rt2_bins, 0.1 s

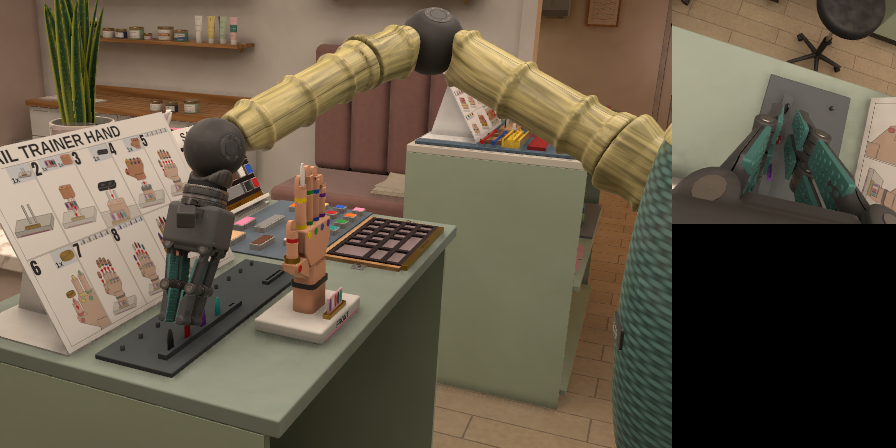R 773 49 58, 7 42 -91, 98 -18 -1, 13. Camera 367 899 481, 21 -93 -30, -97 -23 2

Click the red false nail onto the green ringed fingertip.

0 128 128 128 128 128 128 224
